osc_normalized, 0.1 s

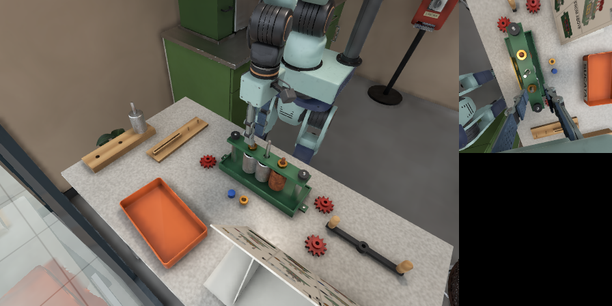R 413 53 207, 2 0 -100, 100 -5 2, 40. Base. Camera 857 280 671, -55 -38 -75, -60 80 2

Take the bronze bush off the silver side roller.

[-0.026, -0.011, -0.027, 0.000, 0.000, 0.000, 0.42, 0.000, 0.000, 0.000]
